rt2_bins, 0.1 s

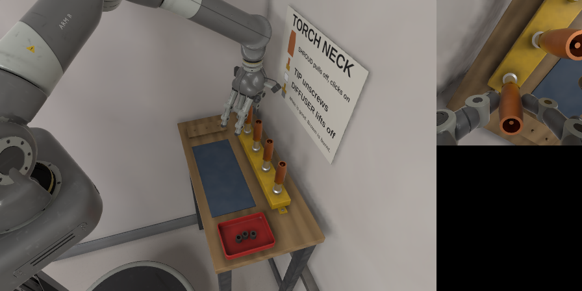R 711 24 987, -1 0 -100, -100 -4 1, 25, tips 0 -23 175, 30 95 176, 0 25 178, -30 95 177. Base. Camera 126 -442 1611, 47 50 -73, 71 -71 -3

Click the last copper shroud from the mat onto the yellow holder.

0 128 128 141 128 128 128 205 128 124 128 128 131 127 128 131 128 128 131 127 128 128 128
